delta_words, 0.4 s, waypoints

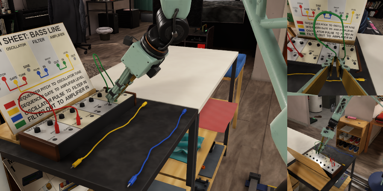R -113 385 904, -56 76 32, 50 1 87, 10. Camera 1298, -1 40 92, 100 2 0

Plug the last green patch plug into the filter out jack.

R down 10 tipaway 1 tipright 1 close 10
